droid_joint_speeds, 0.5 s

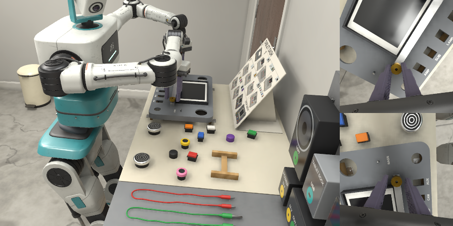R joints 92 -10 -88 82 -88 91 -162, 359 132 89, 0 0 -100, -96 27 0, 40. L joints 126 82 -126 120 -86 87 167, 357 381 86, 0 0 -100, -77 -64 0, 24. Torso joints 366. Base. Camera 459 -1030 720, -8 85 -52, 99 11 2

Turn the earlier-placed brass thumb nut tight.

[-0.01, 0.00, -0.01, 0.00, -0.01, -0.01, -0.06, 1.00, 0.00, 0.00, 0.00, 0.00, 0.00, 0.00, 0.00, 1.00, 0.000, 0.000, 0.000, 0.000]
